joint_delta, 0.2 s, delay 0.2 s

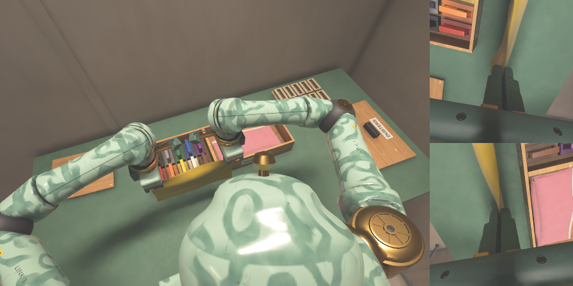R joints 87 30 -73 115 134 -132 43, 405 -101 227, 2 -1 -100, 100 -1 2, 2. L joints 95 34 -83 116 132 -119 31, 406 115 226, -1 0 -100, -100 1 1, 2. Torso joints 346. Base. Camera 74 38 870, 52 -16 -84, -36 -93 -4

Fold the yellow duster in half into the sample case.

R500500500500500500500498 L500500500500500500500498 B500500500
